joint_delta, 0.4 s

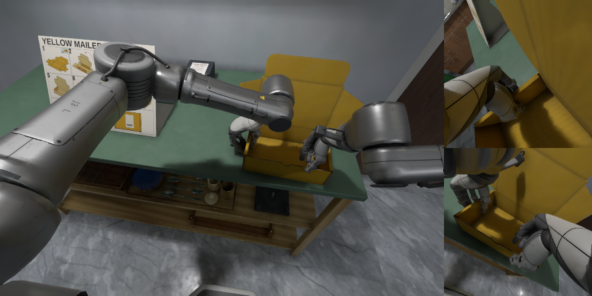R joints 73 74 -91 142 43 -64 105, 507 -184 89, -16 19 -97, 98 -5 -17, 26, tips 15 27 134, 26 70 135, 7 69 134, -11 66 130. L joints 85 21 -89 92 82 -98 167, 607 -17 24, -7 -21 -97, -17 -96 22, 4, tips 16 -36 132, 25 -57 134, 5 -56 134, -11 -55 130. Torso joints 626. Base. Camera 132 8 561, 64 8 -76, 12 -99 0

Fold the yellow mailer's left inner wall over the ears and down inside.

R388442532490283565582523t498489500i499513500m500514501r500518501 L498498499498501502499496t491470487i496520490m500506497r499502499 T499 B500500500
